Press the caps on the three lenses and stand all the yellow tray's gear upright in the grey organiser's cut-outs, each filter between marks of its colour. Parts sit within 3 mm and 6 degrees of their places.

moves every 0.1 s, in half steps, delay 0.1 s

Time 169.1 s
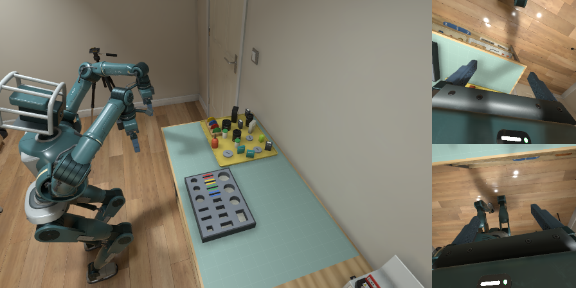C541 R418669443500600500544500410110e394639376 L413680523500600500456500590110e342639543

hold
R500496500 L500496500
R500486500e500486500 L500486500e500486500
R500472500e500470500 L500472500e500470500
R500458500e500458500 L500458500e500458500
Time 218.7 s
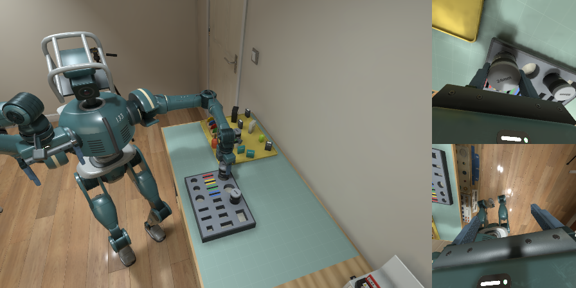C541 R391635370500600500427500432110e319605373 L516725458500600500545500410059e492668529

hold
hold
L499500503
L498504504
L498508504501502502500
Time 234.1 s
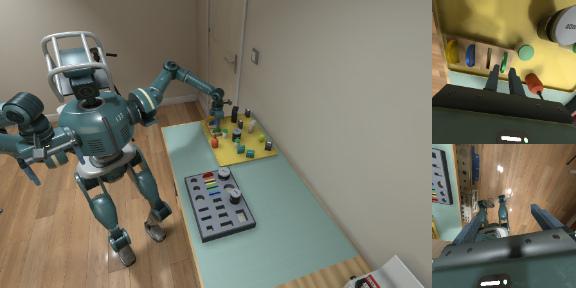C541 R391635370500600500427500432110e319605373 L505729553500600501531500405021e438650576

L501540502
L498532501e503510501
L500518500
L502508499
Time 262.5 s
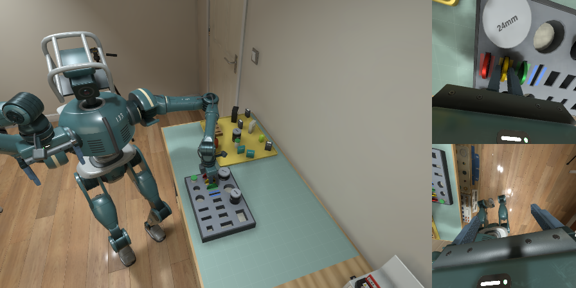C541 R391635370500600500427500432110e319605373 L498735449506600501531499405015e495667522

L499460503
L498444511
L501442535
L500448567501500502500
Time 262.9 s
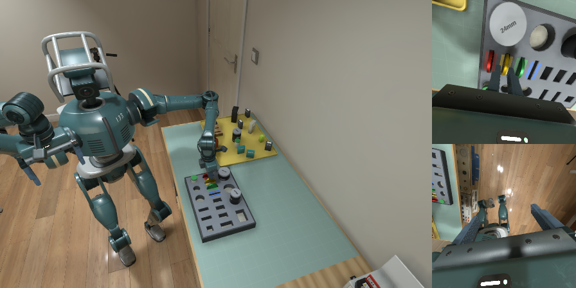C541 R391635369500600500427500432110e319605373 L498725452507600501531499405015e494664526

L501462592
L502470603
L499478607501500502506
L499484607
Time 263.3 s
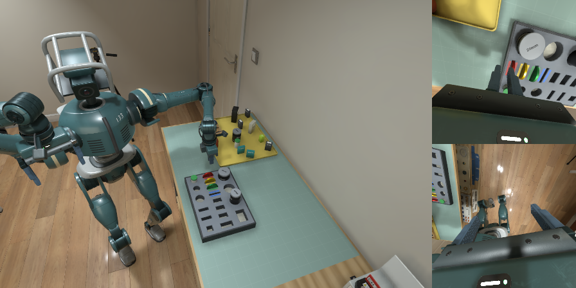C541 R391635370500600500427500432110e319605373 L498719470506600501531499405015e487662540

L502488608499500503500
L500490609
L500494609e415502575
L500496609501500502500e413504565
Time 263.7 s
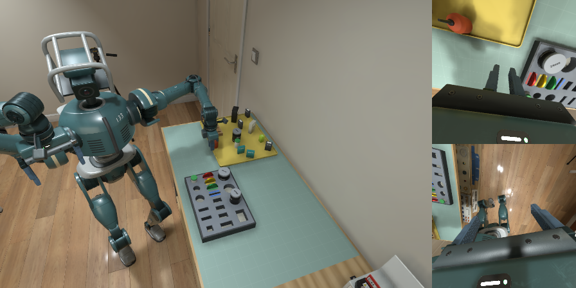C541 R391635370500600500427500432110e319605373 L498716495505600501531499405021e467661563

L502496608e412504556
L500498609501500502500e411502547
L500502609501500502500e414504536
L500502609e419502530
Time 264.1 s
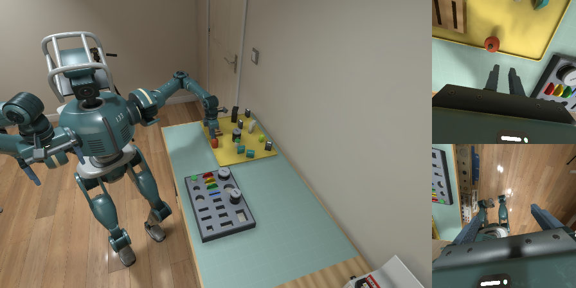C541 R391635370500600500427500432110e319605373 L498716518503600501531500405021e448662574

L502504608501500502500e424498522
L500506609e431498518
L500508609499500503500e439500512
L500512609e448504507
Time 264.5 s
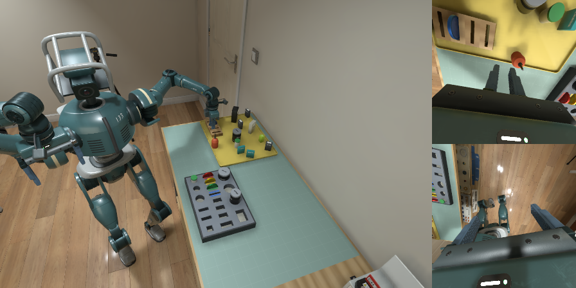C541 R391636370500600500427500432110e319605373 L499717540502600501531500405021e434662578

L502516608e458500505
L501520606e466502503
L500526602e477502501
L501534587501500502500e484510501
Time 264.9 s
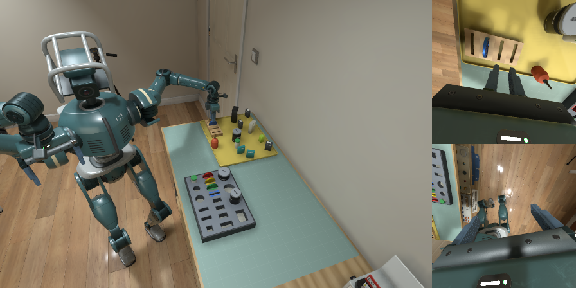C541 R391635370500600500427500432110e319605373 L499721562501600500531500405021e426663579

L501534566
L500532538
L500520514
L499510503
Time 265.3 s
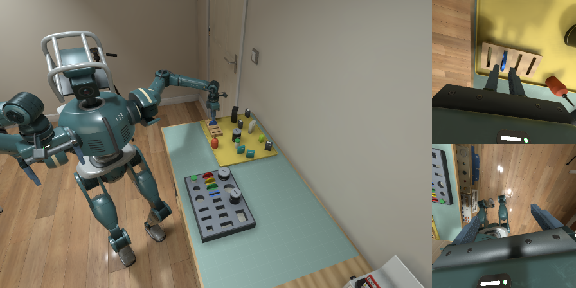C541 R391635370500600500427500432110e319605373 L499727572500600500531500405021e425664579

hold
hold
hold
L503510501
L504524500
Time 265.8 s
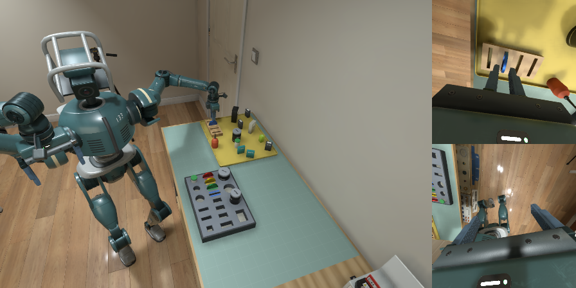C541 R391635370500600500427500432110e319605373 L499728572500600501531501405021e425664579

L504536500
L502538499
L500528500
L500516500
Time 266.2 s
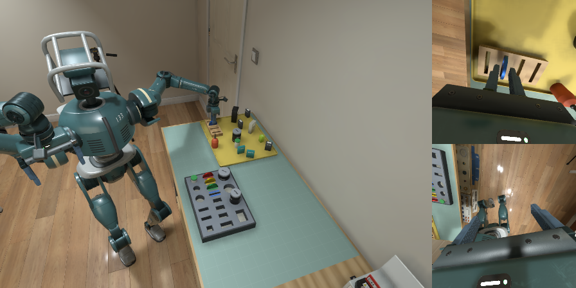C541 R391635370500600500427500432110e319605373 L499735572500600501531501405021e427666579

hold
L500502500
L500500500500502500485
Le497510499
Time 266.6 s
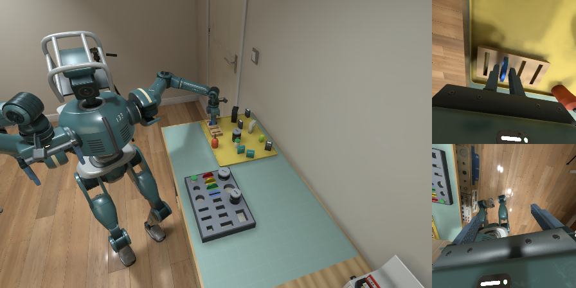C541 R391635370500600500427500432110e319605373 L499736572500600501531501405018e427666579

L500500500500500500500
hold
hold
hold
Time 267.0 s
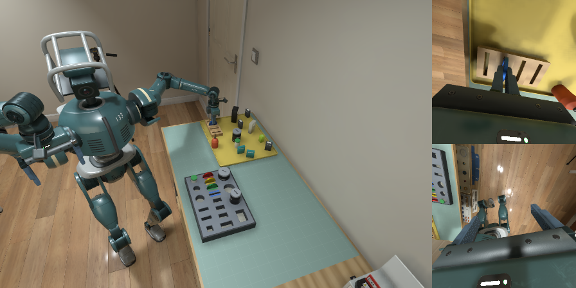C541 R391635370500600500427500432110e319605373 L499736572500600501531501405006e426667579

L500484500
L499462498
L500432488
L500412474e497476502
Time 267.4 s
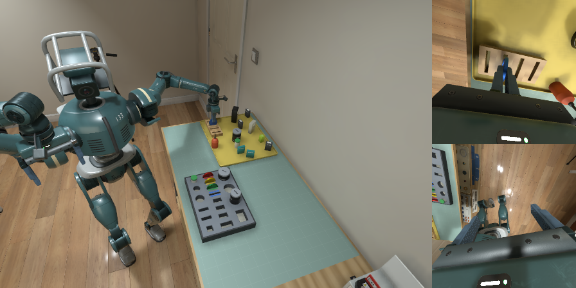C541 R391635370500600500427500432110e319605373 L499729571500600501531501405006e426664579

L502412444e506480501
L504428417e519488500
L505446400500500500500
L504460391
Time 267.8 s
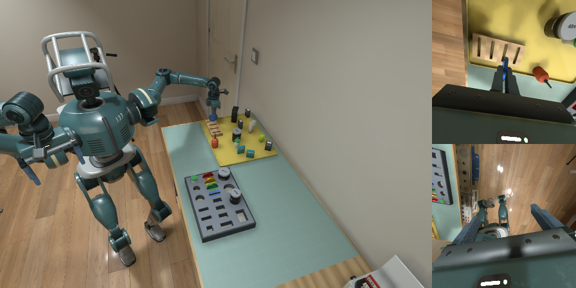C541 R391635370500600500427500432110e319605373 L500713556501600501531501405006e429661579

L505470388500500500500
L505476385e560502490
L503484385499500498500
L504488384
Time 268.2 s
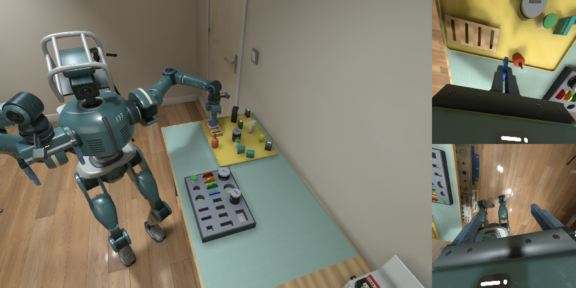C541 R391635370500600500427500432110e319605373 L501708532502600501531501405006e441660576

L504492384
L505494385500500500500
L504498384
L503500382501500497500e595508444
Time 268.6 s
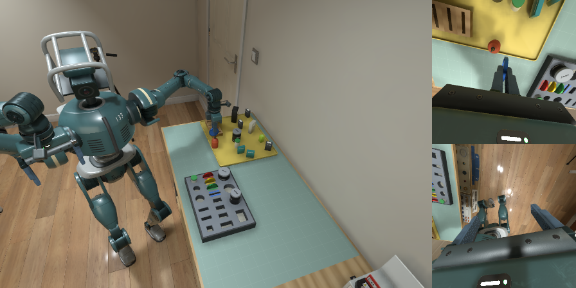C541 R391635370500600500427500432110e319605373 L502706508502600501531501405006e459659569

L504504384
L505506385
L505508385
L504508384499500498500
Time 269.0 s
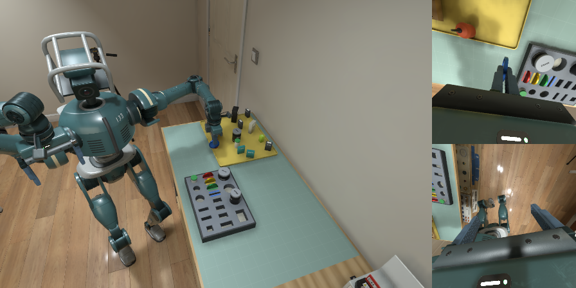C541 R391635370500600500427500432110e319605373 L502708483503600502531501405006e479661553

L503512385
L504514386
L505518385501500497500e555506396
L504522384
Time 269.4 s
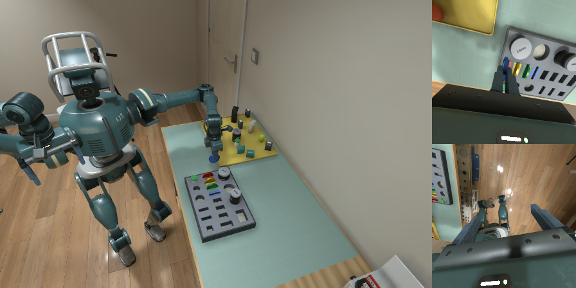C541 R391635370500600500427500432110e319605373 L503711459504600502531501405006e492663532

L504526386
L503534389
L503542404499500498500
L503550422
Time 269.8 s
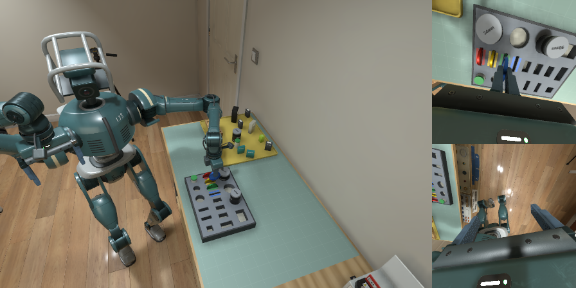C541 R391635370500600500427500432110e319605373 L504717437505600503531501405006e497666509

L504546455
L504538483
L502520499
hold
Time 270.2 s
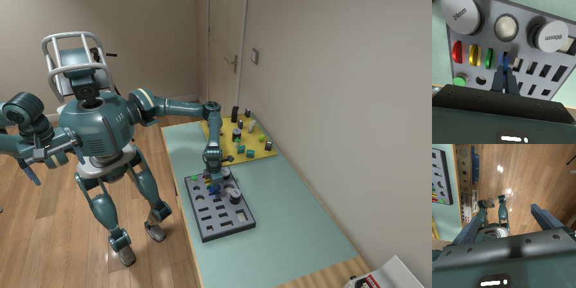C541 R391635370500600500427500432110e319605373 L504725431506600502531501405006e497669504

hold
L500500500
hold
L501504502499500498500
L504506502
L504510502
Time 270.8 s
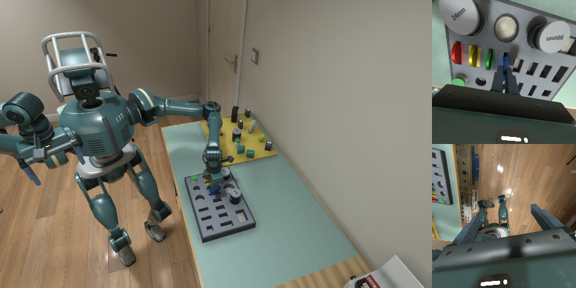C541 R391635370500600500427500432110e319605373 L504725431506600502531500405006e497669504

L503510501
L500512500
L500512500
L500512500
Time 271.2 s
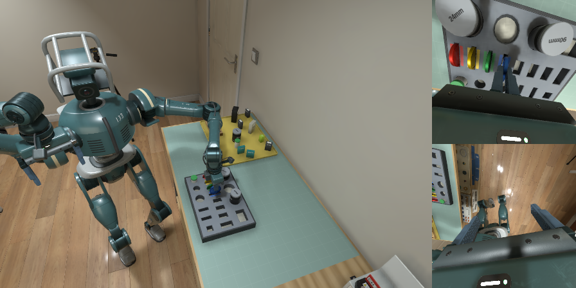C541 R391635370500600500427500432110e319605373 L505728431506600502531500405006e497670504

L500512500
L500512500
L500512500
L500512500
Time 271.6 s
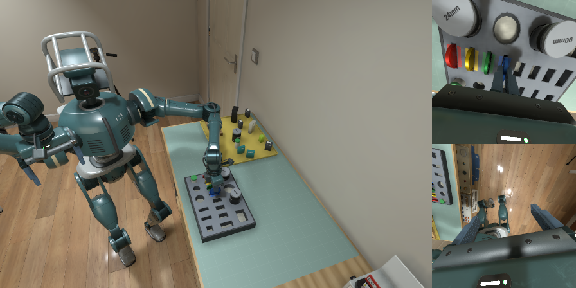C541 R391635370500600500427500432110e319605373 L505730431507600502531500405006e497671504

L497512499
L497512499
L500510500
L500510500
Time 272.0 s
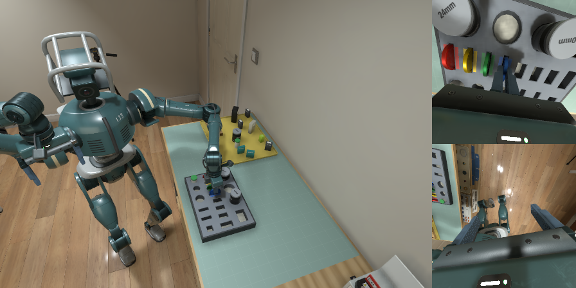C541 R391635370500600500427500432110e319605373 L505733431506600502531500405006e497672504

L500512500
L500510500
hold
hold
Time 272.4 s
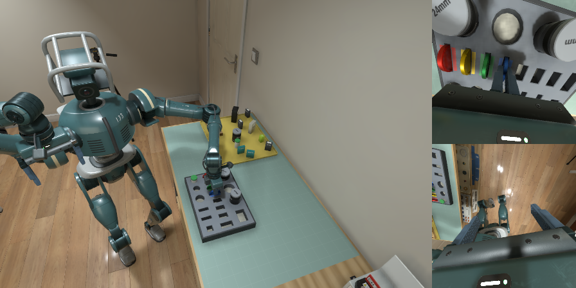C541 R391635370500600500427500432110e319605373 L505735431506600502531500405006e497673504

L500498500500500500509
hold
hold
L500492500
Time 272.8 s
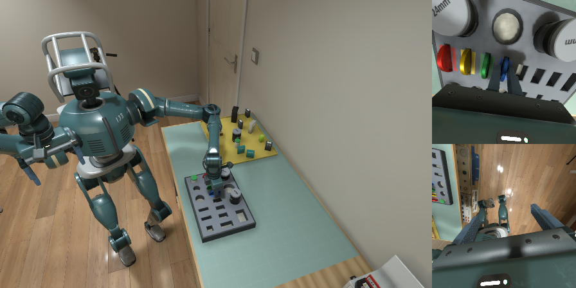C541 R391635370500600500427500432110e319605373 L505735431506600502531500405015e497673504

L500476500
L502462506500502500500
L504454517500504500500
L511458540501510502500
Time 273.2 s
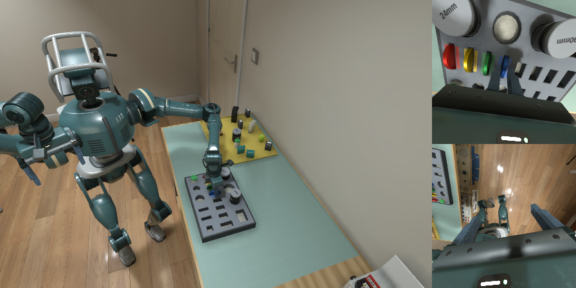C541 R391635370500600500427500432110e319605373 L505729432507600502530500405015e497670506

L520464568499516503500
L527472592499522503500
L528478601498524501540
L529484602501524502540
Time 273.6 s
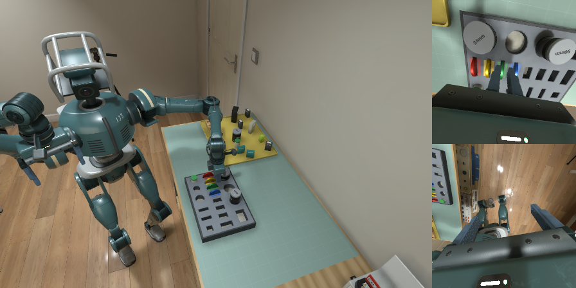C541 R391635370500600500427500432110e319605373 L509722447505600501518500402015e495667523

L528486603501524502540
L529488605501524502540
L530490604501524502533
L530492604501526502500
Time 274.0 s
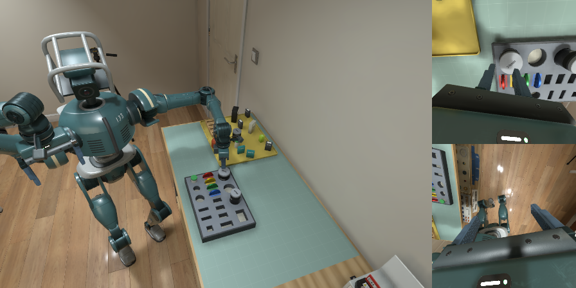C541 R391635370500600500427500432110e319605373 L515719468505600500501500400047e487664541

L530494604501526502500
L529494605501526502500
L529494605501524502500
L530496604501524502500
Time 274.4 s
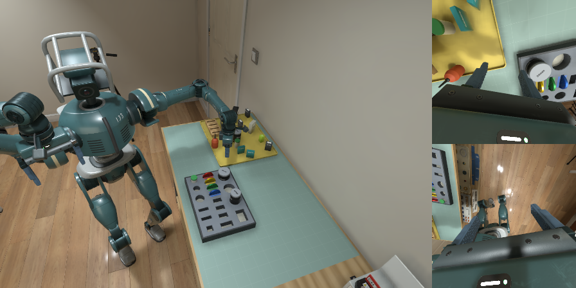C541 R391635370500600500427500432110e319605373 L521718490503600500482500402067e478661554

L530498604501526502500e460492542
L530500604501526502500e463496535
L529502605501524502500e466496529
L530504604501524502500e470494524
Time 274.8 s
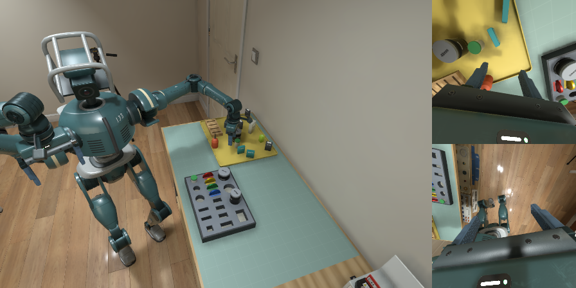C541 R391635370500600500427500432110e319605373 L528717512502600500465500406067e470659561

L529508602501526502500e477500519
L527510599501524502500
L525514588502522499500
L518518566502516499500
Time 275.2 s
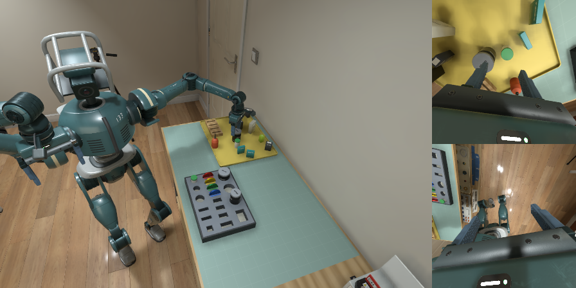C541 R391635370500600500427500432110e319605373 L534719533500600500450500413067e466659564

L511520540502510499500
L505514518
L502508506
L501502502500502500500
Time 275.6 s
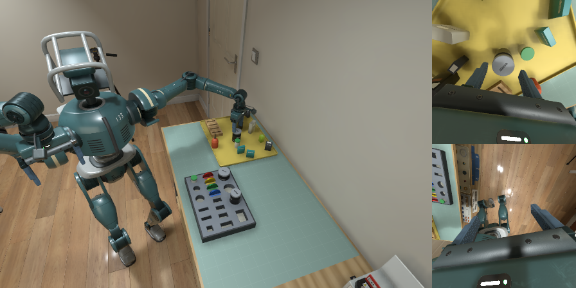C541 R391635370500600500427500432110e319605373 L536722540500600500445501417067e466659565

L500500500
hold
hold
hold
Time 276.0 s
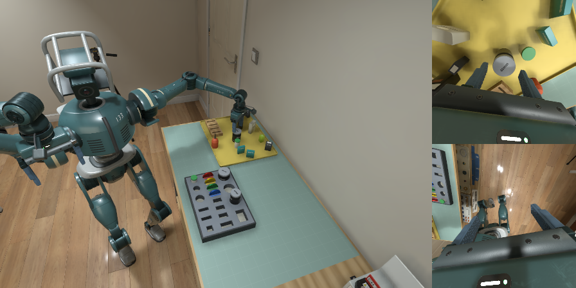C541 R391635370500600500427500432110e319605373 L536722540500600500444501417067e466659565

L500516500500498500500
L500534500501498502500
L500548500
L500550500
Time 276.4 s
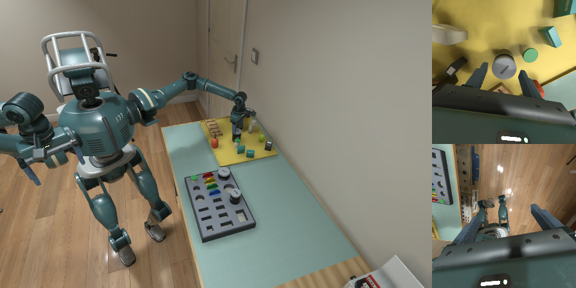C541 R391635370500600500427500432110e319605373 L536728540500600501444501417067e467659564

L500538500
L500522500
hold
hold
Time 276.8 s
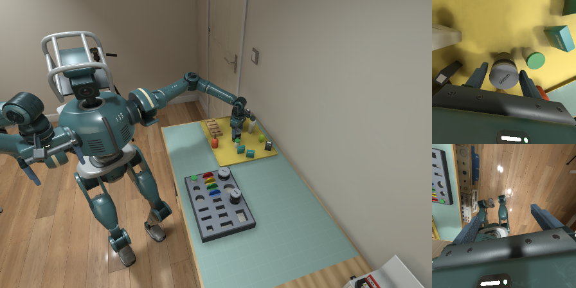C541 R391635370500600500427500432110e319605373 L536734541500600501444501417067e468659563

L502500499500500500478
hold
hold
hold
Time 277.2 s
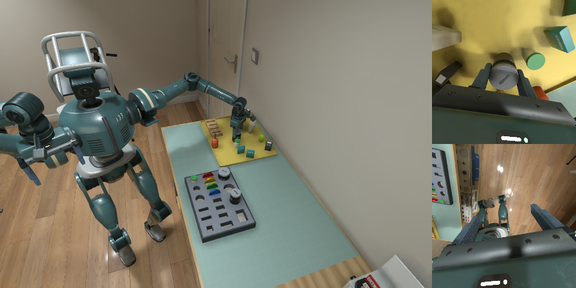C541 R391635370500600500427500432110e319605373 L536734540500600501444501417052e468659563

hold
L500500500500500500491
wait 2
L500484500
L500464500
L500438500
L498422497
